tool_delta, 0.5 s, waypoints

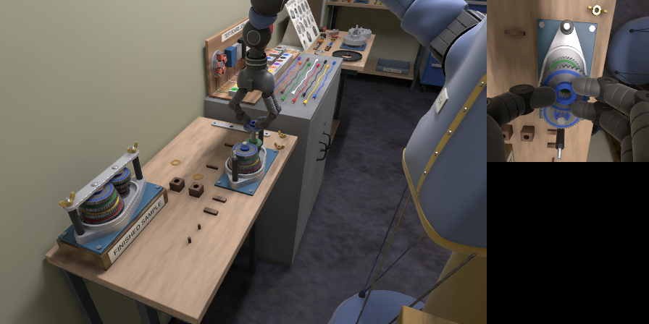R 35 506 909, 0 100 -2, 92 -1 -38, 16, tips 0 -24 159, 15 14 161, -15 15 161. Base. Camera 656, 0 58 81, 100 0 0

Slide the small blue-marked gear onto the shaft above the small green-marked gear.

R503499509501501500485t500519489i500484490m500484490 B500500500
